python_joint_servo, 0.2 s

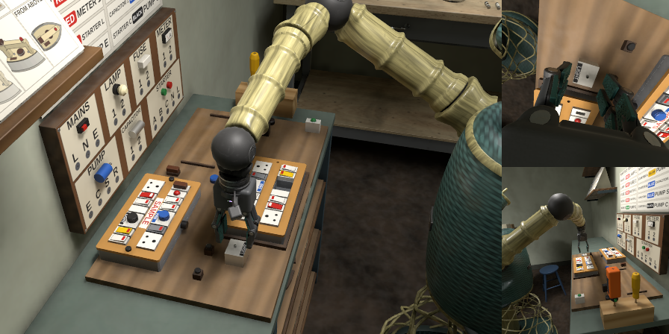R joints 121 9 71 100 -61 -73 -9, 615 191 101, 0 1 -100, 100 2 0, 56. Torso joints 468. Camera 329 1011 965, 23 -75 -62, -96 -29 -1
arm.servo_j([2.113, 0.152, 1.245, 1.752, -1.060, -1.273, -0.162])
arm.gripper.move(0.056)
torso.move(0.468)

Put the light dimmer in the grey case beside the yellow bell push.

arm.servo_j([2.103, 0.147, 1.228, 1.760, -1.072, -1.251, -0.156])
